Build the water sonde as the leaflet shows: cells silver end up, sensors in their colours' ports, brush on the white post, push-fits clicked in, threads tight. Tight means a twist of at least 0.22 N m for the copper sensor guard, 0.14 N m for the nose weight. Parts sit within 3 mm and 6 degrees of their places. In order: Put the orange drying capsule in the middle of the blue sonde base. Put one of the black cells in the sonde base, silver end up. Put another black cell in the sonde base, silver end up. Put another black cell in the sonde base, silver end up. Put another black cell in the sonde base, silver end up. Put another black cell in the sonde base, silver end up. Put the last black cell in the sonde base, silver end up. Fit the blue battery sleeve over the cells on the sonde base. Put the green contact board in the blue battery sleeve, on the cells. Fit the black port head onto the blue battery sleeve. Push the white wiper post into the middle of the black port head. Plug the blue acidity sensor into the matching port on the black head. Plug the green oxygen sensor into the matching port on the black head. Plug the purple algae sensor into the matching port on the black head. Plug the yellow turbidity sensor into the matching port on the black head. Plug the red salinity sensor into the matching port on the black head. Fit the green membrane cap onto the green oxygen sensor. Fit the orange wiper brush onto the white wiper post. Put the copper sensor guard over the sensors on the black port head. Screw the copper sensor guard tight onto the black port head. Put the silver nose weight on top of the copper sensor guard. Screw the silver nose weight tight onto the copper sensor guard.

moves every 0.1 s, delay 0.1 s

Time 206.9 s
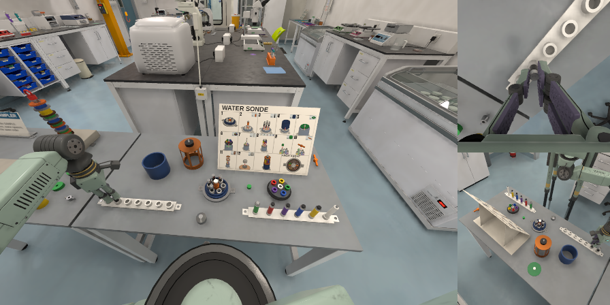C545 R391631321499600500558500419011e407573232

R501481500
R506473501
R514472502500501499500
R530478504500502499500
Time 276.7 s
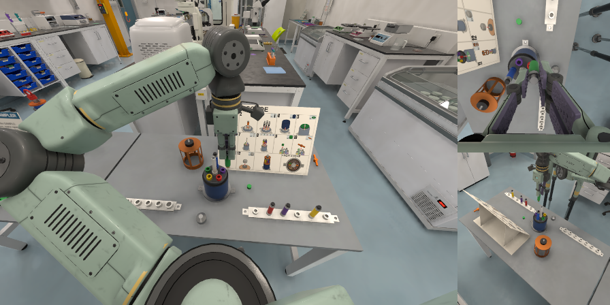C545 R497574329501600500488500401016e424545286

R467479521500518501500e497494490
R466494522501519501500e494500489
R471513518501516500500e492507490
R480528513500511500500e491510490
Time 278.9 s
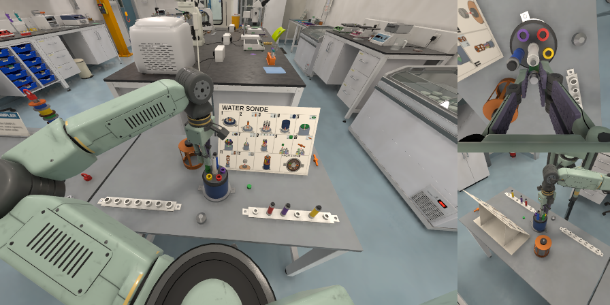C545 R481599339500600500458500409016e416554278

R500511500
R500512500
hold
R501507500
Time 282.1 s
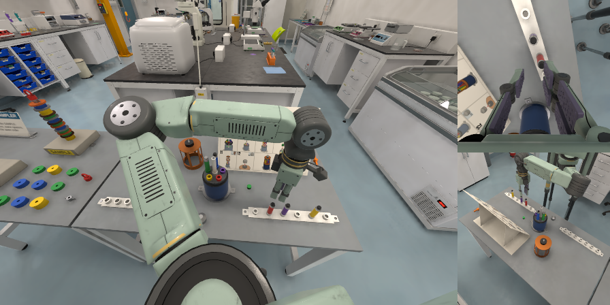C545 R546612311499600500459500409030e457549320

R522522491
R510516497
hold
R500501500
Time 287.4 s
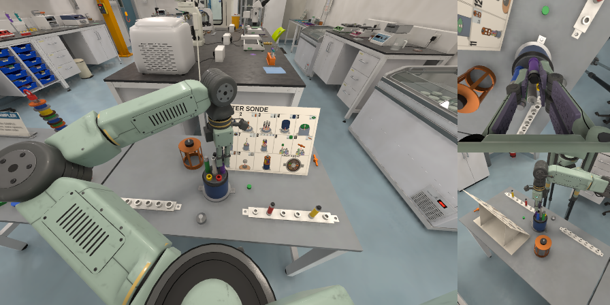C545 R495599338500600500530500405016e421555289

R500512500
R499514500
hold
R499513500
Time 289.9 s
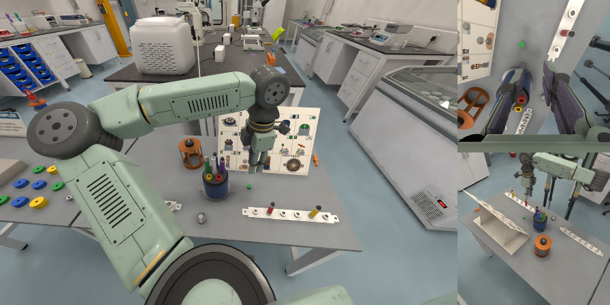C545 R526596326499600500522500403030e439544305

R549518482500503499500e537512537
R549518482500504499500e541505532
R550518481500504499500e547502529
R551518481500504499500e549512531
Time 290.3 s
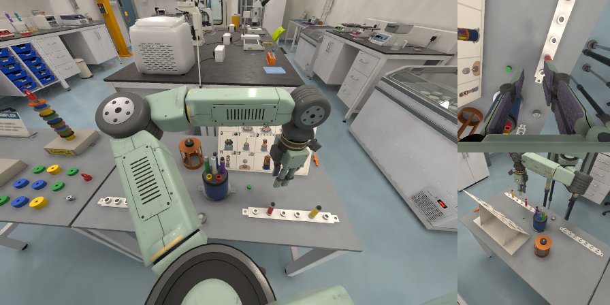C545 R546604318499600500518500402030e456547319

R550518482500503499500e551516529
R550519482500503499500e553511523
R548517482500504499500
R547517483500504499500
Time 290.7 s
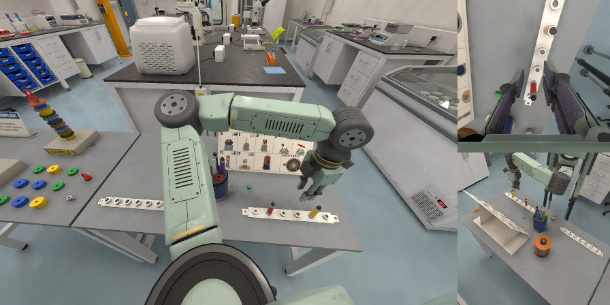C545 R569612310500600500512500401030e479551329

R539518486500503499500
R524519492
R510514496
R503506500
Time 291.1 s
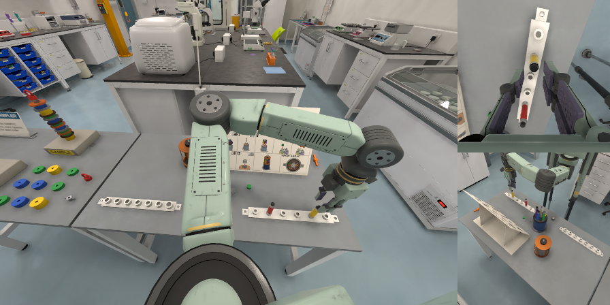C545 R578618306500600500510500400030e491553331

R500501500
hold
hold
R500508500
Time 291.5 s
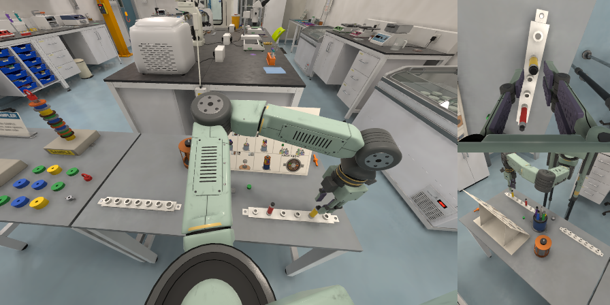C545 R578619306500600500510500400030e491553331

R500515500
R499517500
R499514500
R500511501
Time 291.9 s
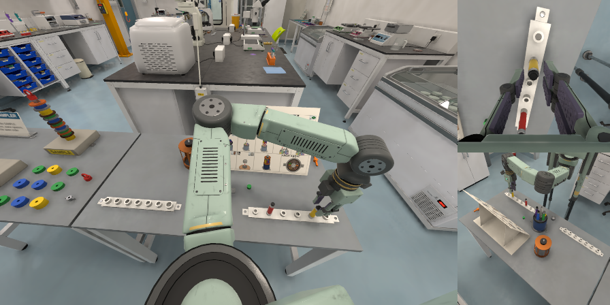C545 R578625306500600500510500400030e491556332

R501507500
R500503500
hold
hold
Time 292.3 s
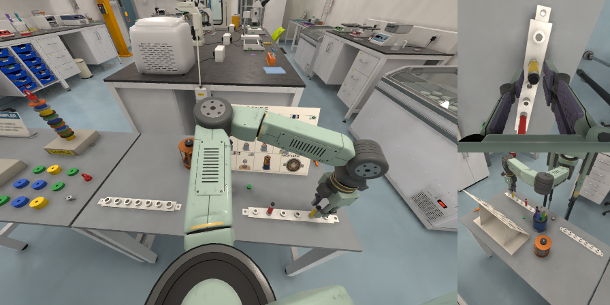C545 R578627306500600500510500400030e492557332

R500500500500500500470
hold
hold
hold
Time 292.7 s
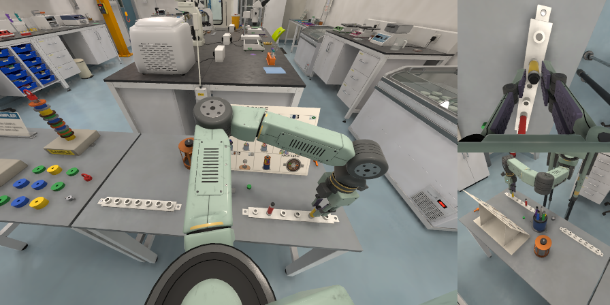C545 R578627306500600500510500400017e492557332

hold
hold
hold
hold
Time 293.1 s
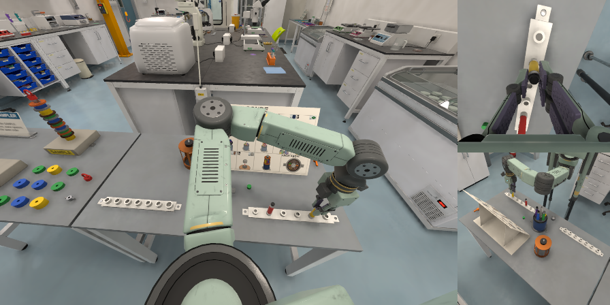C545 R578627306500600500510500400016e492557332

R500498500
R500489500
R498479501
R487472503
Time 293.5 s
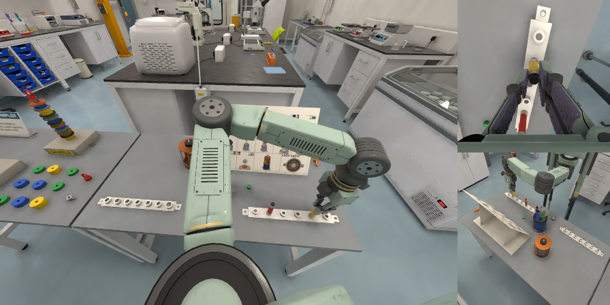C545 R577621307501600500510500400016e491555332

R473470507
R460472510
R452475512
R449476513e446499484
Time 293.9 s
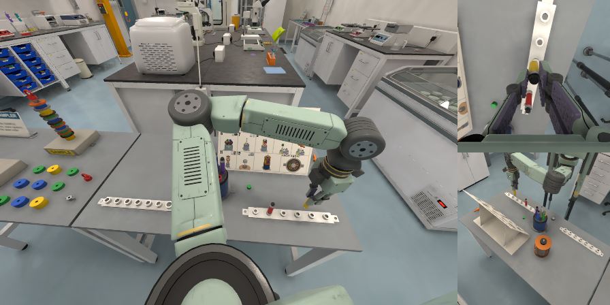C545 R563611310501600500510500400016e474551327

R448477513e448502481
R448477513e449503478
R448477512
R448476513
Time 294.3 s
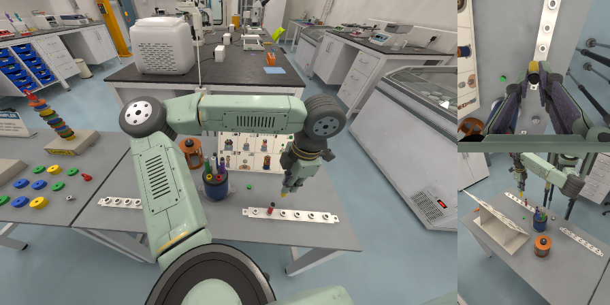C545 R542601316501600500510500401016e452552318

R448477513
R449478513e461497465
R448477513e462491459
R448476513e466492459
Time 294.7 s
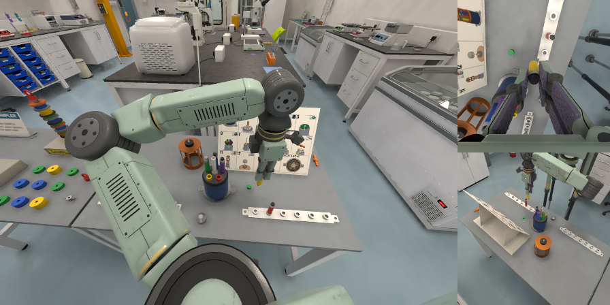C545 R518590322501600500510500400016e434551304

R448476513e471490458
R449477513e475490459
R449477513e480485457
R451478513e484490463
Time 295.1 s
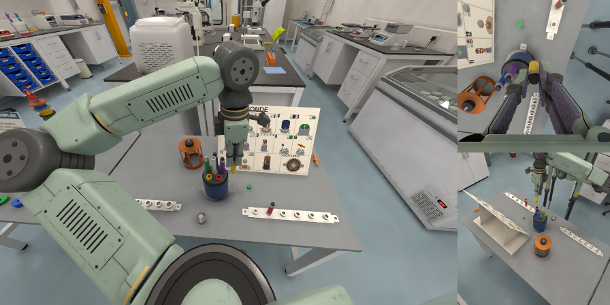C545 R500582326501600500510500400016e423548286

R454481512e488491467
R464493509e492492473
R476508506e493498481
R488528503
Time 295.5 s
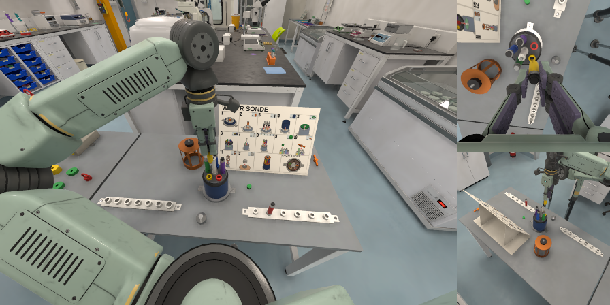C545 R484580330501600500510500401016e418545275

R497541502
R500539501
R500527500
R500514499
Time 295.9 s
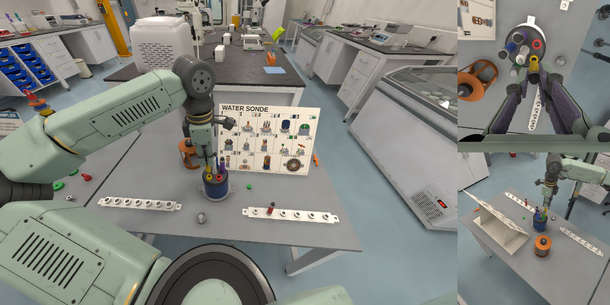C545 R483594330500600500510500400016e416552274

hold
hold
hold
R500503501500500501500
R500506501
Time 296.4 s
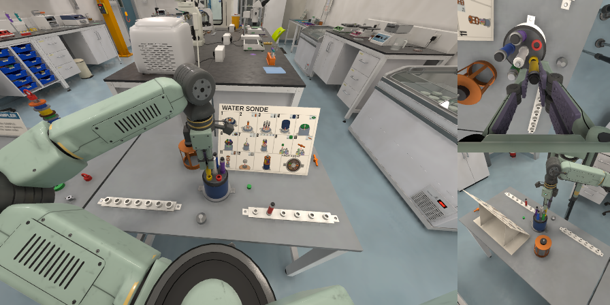C545 R483594330500600500510500401016e415553274

R500507501
R500507500
R500507500
R500508500
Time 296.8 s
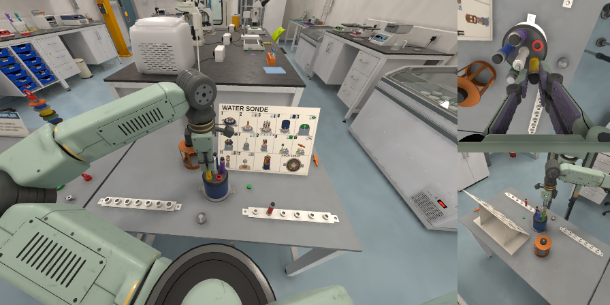C545 R483597331500600500510500400016e415554275

R500509500
R500509500
R500509500
R500511500
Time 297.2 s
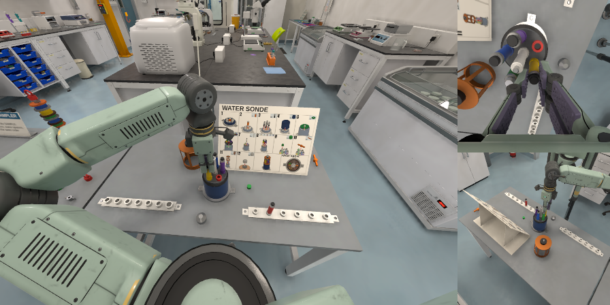C545 R483599331500600501510501401016e415555275

hold
R500510500499501500500
R500504501
R500498500
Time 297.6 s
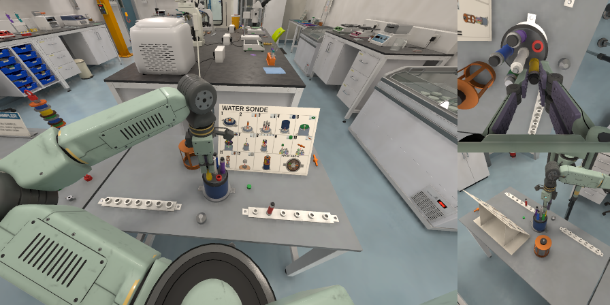C545 R483599331500600500510500400016e415555275

R500497500
hold
hold
R500497500500500500510
R500497500500500500506
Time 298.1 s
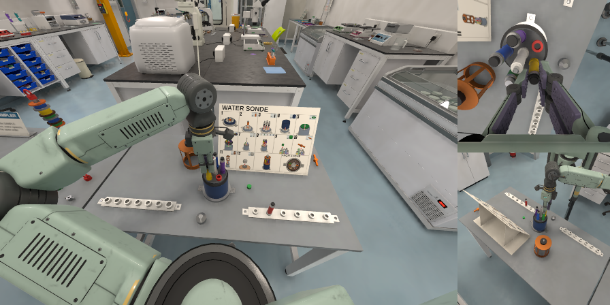C545 R483599330500600500509500400018e415555274

hold
hold
R500495500
R500485500
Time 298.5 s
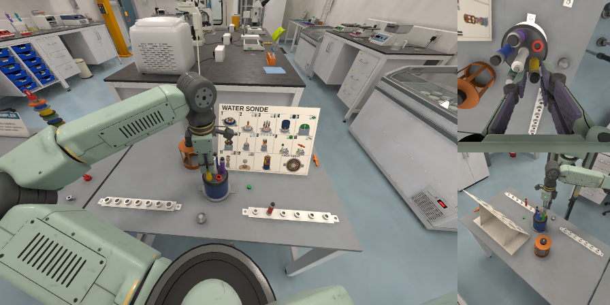C545 R483598331500600500509500400022e415554274

R502474500
R503464499
R512466495500501500500
R526478490500502500500
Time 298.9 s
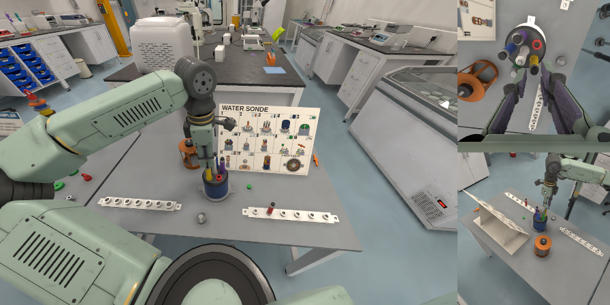C545 R484586330500600500509500400022e418548275

R539498486499503500500
R544514484499504500500
R545524483500504500508
R545530483500504500500
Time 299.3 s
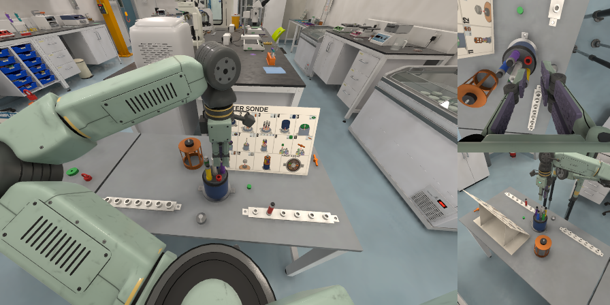C545 R502588324499600500504500400022e423543284

R545532483500504499500e518505534
R544532484500504499500e520514540
R544532484500504499500e524511540
R543532484500504499500e529513541
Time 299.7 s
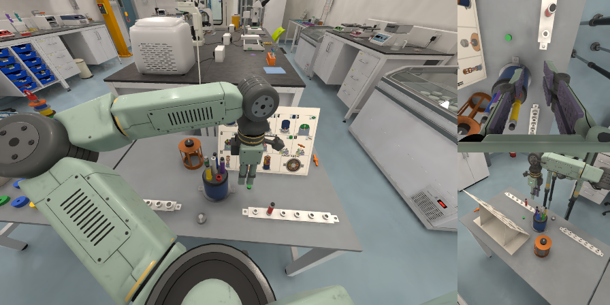C545 R518599318499600500499500400030e433546299

R543532483500504499500e533518543
R542533484500504499500e536516540
R533529488500503499500
R521525492500502499500
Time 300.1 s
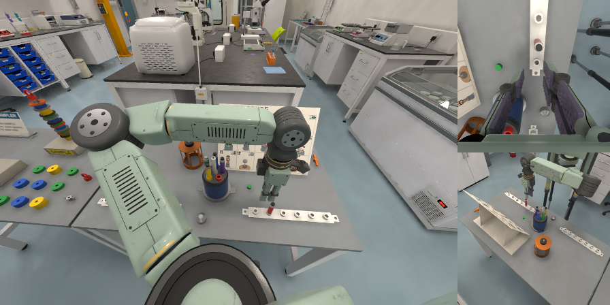C545 R537614310499600500493500400030e447551315

R510517496
R503508499
hold
hold
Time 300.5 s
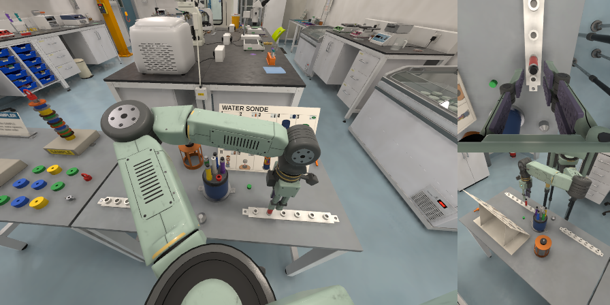C545 R539619309500600500492500400030e450552317

R500507501
R500514501
R499517500
R499514500
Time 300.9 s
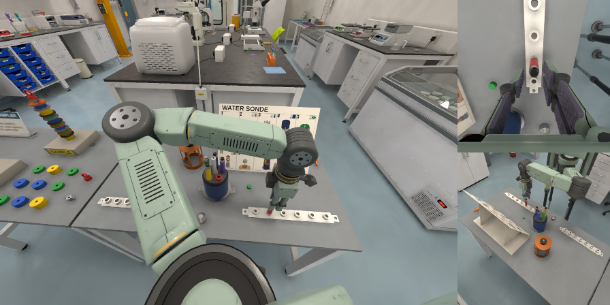C545 R539622310500600500492500400030e450554318

R500511499
R501506500
R500503500
hold
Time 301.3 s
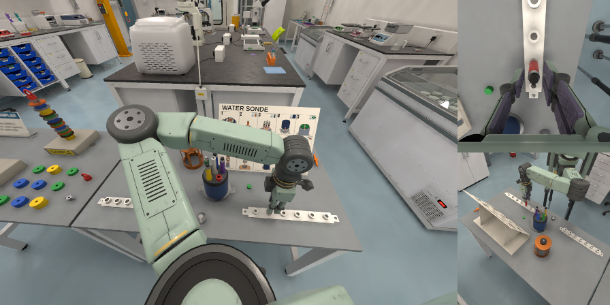C545 R539626310500600500492500400030e450555318

hold
R500499500500500500470
hold
hold
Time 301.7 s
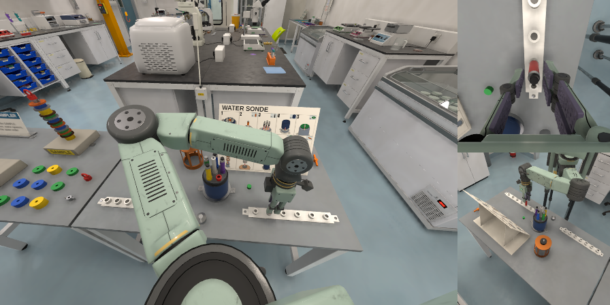C545 R539626310500600500492500400026e450555318

hold
hold
hold
hold
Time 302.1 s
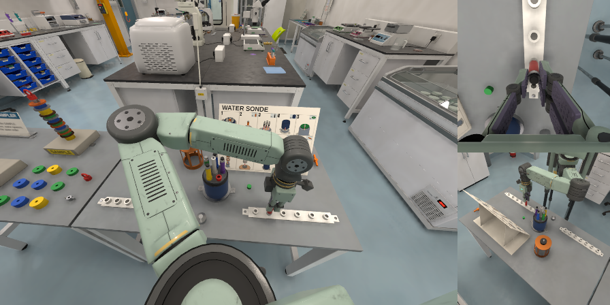C545 R539626310500600500492500400016e450555318

hold
R500499500
R500490500
R497479501500501500500
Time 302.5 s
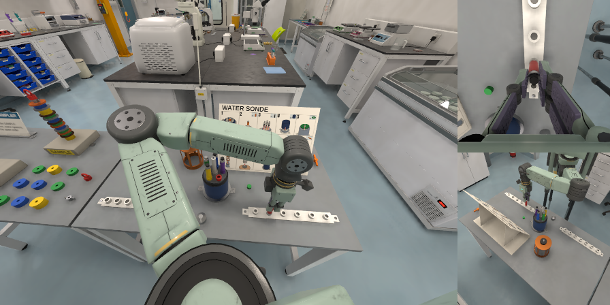C545 R539626310500600500492500400016e450554318

R486469506500502500500
R473466511500503500500
R462466516500504500500
R458469518500504500500
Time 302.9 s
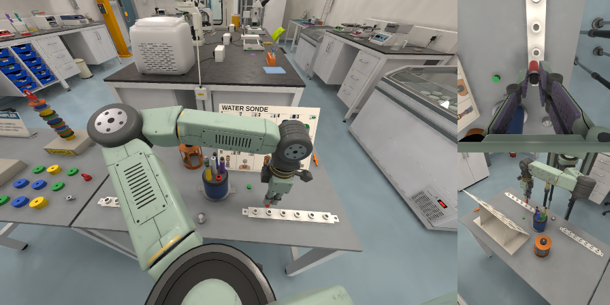C545 R532613313500600500489500401016e439552309

R455469519500504501500
R454469519499505501500
R454469520500505501500
R455470519500505501500e479492466
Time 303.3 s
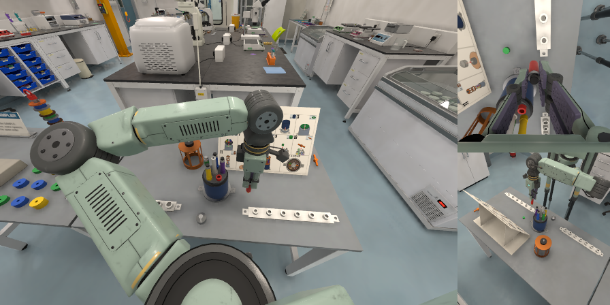C545 R511598322501600500482500402016e426555295

R457470519500505501500e483488467
R459473517500504501500e487486469
R467485514500503500500e491489474
R478500510500502501500e494494483
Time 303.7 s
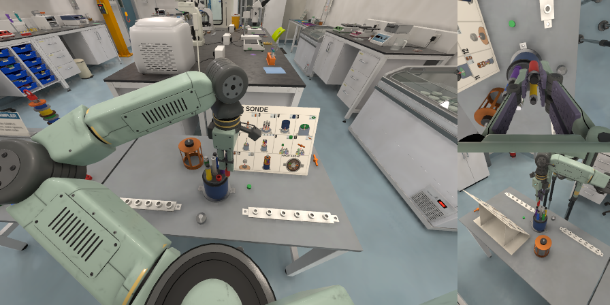C545 R496589328501600500477500403016e420550283

R489512505e496503493
R496518502e496507498
R500513500
R500505500
